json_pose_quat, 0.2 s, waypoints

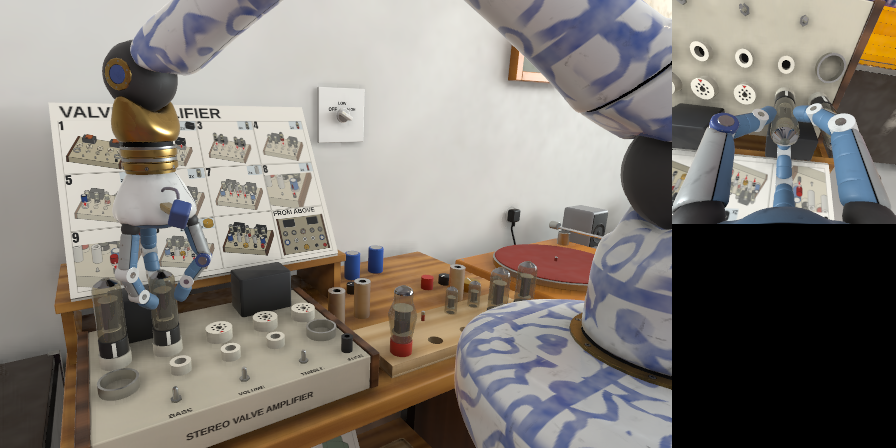R 444 398 938, 0 -1 -100, 37 93 0, 24, tips 0 -18 146, 17 11 146, -19 11 146. Base. Camera -84 456 1151, 84 -48 -25, -49 -87 1
{"arm": {"position": [0.444, 0.398, 0.938], "rotation": [0.002, 0.187, 0.982, -0.003], "gripper": 0.024, "thumb": [0.000, -0.018, 0.146], "index": [0.017, 0.011, 0.146], "middle": [-0.019, 0.011, 0.146]}, "base": [0.000, 0.000, 0.000]}

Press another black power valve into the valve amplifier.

{"arm": {"position": [0.444, 0.398, 0.936], "thumb": [0.000, -0.019, 0.146], "index": [0.018, 0.011, 0.146], "middle": [-0.020, 0.011, 0.146]}}
